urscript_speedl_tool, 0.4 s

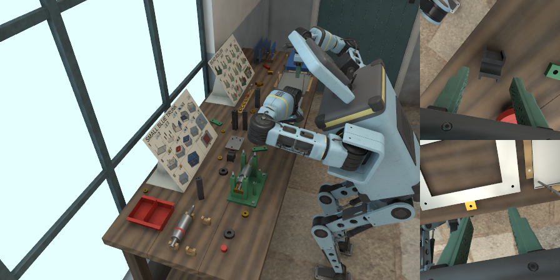R 415 879 1639, -1 100 0, 35 0 94, 46. L 305 1003 1283, 0 100 -1, -99 0 -12, 53. Base. Camera 1083, -4 62 78, 100 7 0

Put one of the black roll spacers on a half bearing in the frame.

speedl(in_tool([0.000, 0.000, 0.000, 0.00, 0.00, 0.00]), a=5) # right
rq_move(149) # right
speedl(in_tool([0.001, 0.003, 0.074, 0.00, -0.01, -0.02]), a=5) # left
rq_move(131) # left
set_base([0.000, 0.000, 0.000])
